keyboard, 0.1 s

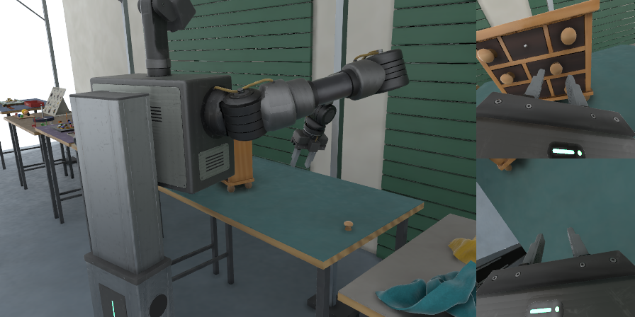R 204 399 1311, -26 92 29, 93 16 32, 46. L -145 436 1545, 88 0 47, 43 42 -80, 42. Base. Camera 574, -1 27 96, 100 3 0

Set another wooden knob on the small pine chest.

R> d15 f12 s20 k1 l1
